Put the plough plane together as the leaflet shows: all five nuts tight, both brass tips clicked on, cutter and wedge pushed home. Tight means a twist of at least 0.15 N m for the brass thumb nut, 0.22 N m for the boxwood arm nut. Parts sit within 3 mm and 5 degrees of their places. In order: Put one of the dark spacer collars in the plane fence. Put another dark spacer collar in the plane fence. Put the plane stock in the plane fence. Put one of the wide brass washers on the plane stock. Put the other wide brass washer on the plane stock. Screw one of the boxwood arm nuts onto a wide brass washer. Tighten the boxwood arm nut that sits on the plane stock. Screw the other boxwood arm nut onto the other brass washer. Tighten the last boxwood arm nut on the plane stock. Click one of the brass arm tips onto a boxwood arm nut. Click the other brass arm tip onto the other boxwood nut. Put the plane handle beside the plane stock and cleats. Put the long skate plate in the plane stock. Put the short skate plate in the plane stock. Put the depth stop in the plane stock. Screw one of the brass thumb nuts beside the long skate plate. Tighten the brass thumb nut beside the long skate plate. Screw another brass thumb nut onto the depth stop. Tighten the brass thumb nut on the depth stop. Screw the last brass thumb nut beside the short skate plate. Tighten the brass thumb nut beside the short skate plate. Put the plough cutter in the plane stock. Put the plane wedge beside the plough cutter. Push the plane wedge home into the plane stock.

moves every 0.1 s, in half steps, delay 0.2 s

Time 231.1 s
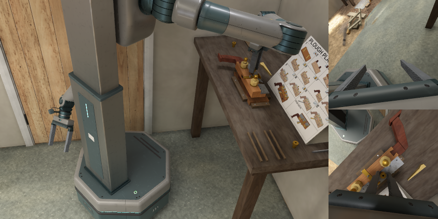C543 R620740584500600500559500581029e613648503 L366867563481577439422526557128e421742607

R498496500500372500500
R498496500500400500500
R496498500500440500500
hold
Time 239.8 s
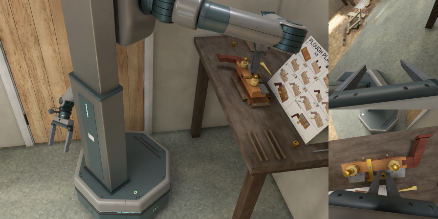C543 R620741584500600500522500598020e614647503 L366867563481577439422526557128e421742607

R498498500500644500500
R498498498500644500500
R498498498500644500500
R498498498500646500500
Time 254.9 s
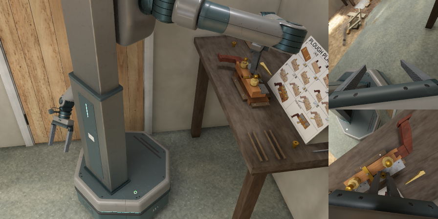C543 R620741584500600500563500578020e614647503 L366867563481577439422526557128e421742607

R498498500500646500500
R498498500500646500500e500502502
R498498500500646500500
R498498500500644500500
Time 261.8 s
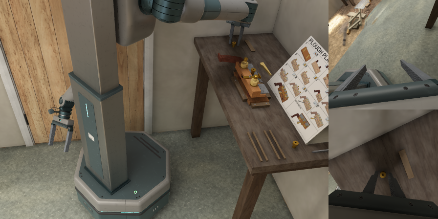C543 R614758672500600500592500461037e595667593 L366867563481577439422526556128e421742607

hold
hold
R500498500
R500496500
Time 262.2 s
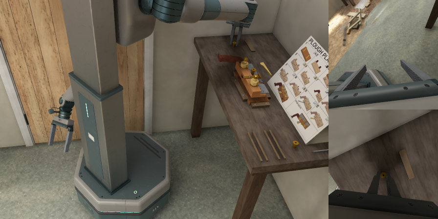C543 R613758672500600500592500461022e595667593 L366867563481577439422526556128e421742607

R500486500
R498472496
R502456486500490500500
R505446472500478500500
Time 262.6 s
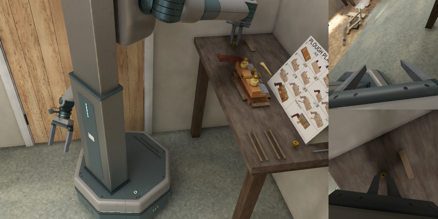C543 R614757672500600500592500461022e595667593 L366867563481577439422526556128e421742607

R513448446500456500500
R518456422500434500500
R525460401500418500500
R527464391500408502500
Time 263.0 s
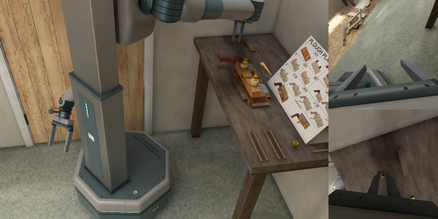C543 R615749667500600500597500476022e600662587 L366867563481577439422526556128e421742607

R529464387498404502500
R529462385498402502500
R529462385498402500500
R527464385500400500500
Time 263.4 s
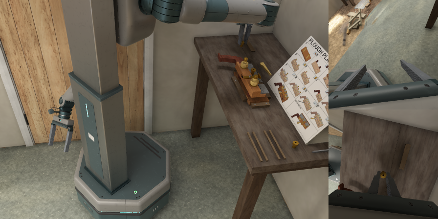C543 R620744649500600500596500528022e610658569 L366867563481577439422526556128e421742607

R527464385500400500500
R529462385498402500500e521464393
R527462385498402500500e515466394
R525464387498402500500e509468394
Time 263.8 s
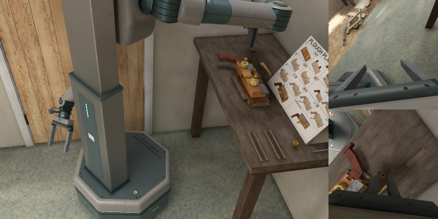C543 R625738630501600501565499576022e616652550 L366867563481577439422526556128e421742607

R517468390498400502500e505470396 Le504502500
R509472390498400502500
R495478390498400500500
R485480390500402500500
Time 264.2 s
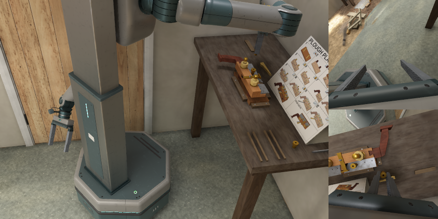C543 R629732611500600501514499599022e618647531 L366867563481577439422525557128e420741607

R469488393500402500500
R457494393498402500500
R445498395498402500500
R439502400498404500500
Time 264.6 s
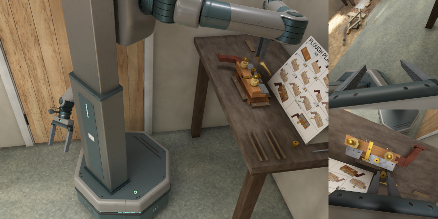C543 R626730593500600501458499591022e616644513 L366867563481577439422526557128e421742607

R442502409498414500500
R450504423498426502500e474492427
R465506445500448502500e481490450 Le500500500
R477508467500466500500
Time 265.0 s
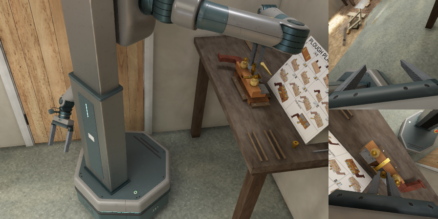C543 R617730577501600500418500557022e612643496 L366867563481577439422526557128e421742607

R488506484
R492502494
hold
hold
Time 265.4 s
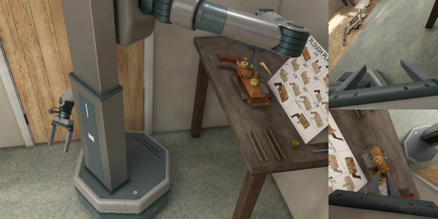C543 R613732571500600501408500539022e609642490 L366867563481577439422526557128e421742607

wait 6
R498502502
R498508502498500502500
R498512502
R498512502
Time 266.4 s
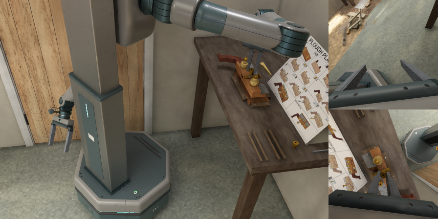C543 R613732571500600500408500539022e609642489 L366867563481577439422526557128e421742607

R498512500
R498510500
hold
hold
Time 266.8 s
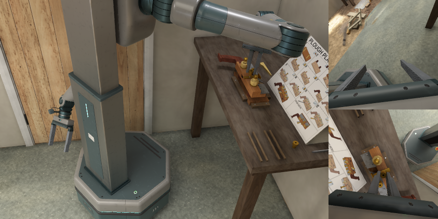C543 R613735572499600500408499539022e609643491 L366867563481577439422526556128e421742607

hold
R498498500500546498500
R498500500500592498500
R498500500500628498500
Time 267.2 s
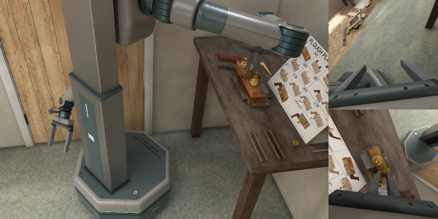C543 R613735571499600500408499540022e610643491 L366867563481577439422526557128e421742607

R498500500500640498500
R498500500500644500500e500500500
R496500500500644500500
R496498500500646500500
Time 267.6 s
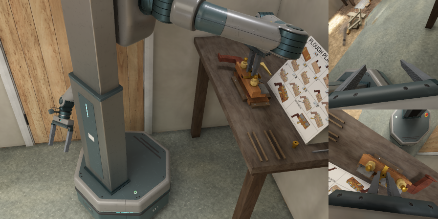C543 R613735571500600500456500590022e609644490 L366867563481577439422526557128e421742607

R496498502500646500500
R496498502500646500500
R496498502500644500500
R496500502500644500500e500502502
